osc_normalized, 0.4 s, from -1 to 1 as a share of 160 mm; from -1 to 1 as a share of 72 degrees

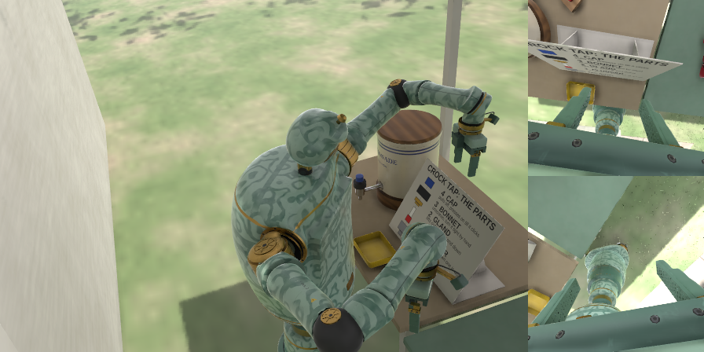R 374 -173 353, -1 0 -100, 0 -100 0, 110. L 400 360 407, -4 -3 -100, 59 -81 0, 70. Base. Camera 503 -1023 1341, -41 72 -56, 90 41 -13

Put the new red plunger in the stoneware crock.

[0.000, 0.000, 0.000, 0.000, 0.000, 0.000, -1.00, -0.241, 0.526, -0.044, 0.033, -0.036, 0.170, 0.20, -0.001, 0.001, 0.000]
